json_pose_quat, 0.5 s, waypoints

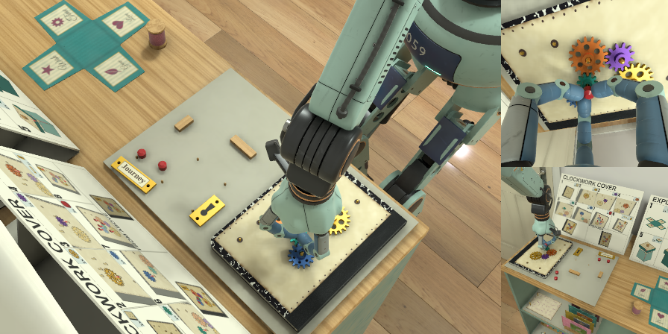R 517 179 842, 1 0 -100, -80 60 -1, 8, tips 0 -10 132, 16 9 132, -8 4 132. Camera 839 442 1713, -33 -39 -86, -80 60 3
{"arm": {"position": [0.517, 0.179, 0.842], "rotation": [0.002, -0.446, 0.895, -0.002], "gripper": 0.008, "thumb": [0.000, -0.010, 0.132], "index": [0.016, 0.009, 0.132], "middle": [-0.008, 0.004, 0.132]}}

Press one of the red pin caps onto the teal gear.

{"arm": {"position": [0.516, 0.179, 0.830], "gripper": 0.000, "thumb": [0.000, -0.006, 0.129], "index": [0.008, 0.004, 0.127], "middle": [-0.001, 0.003, 0.128]}}
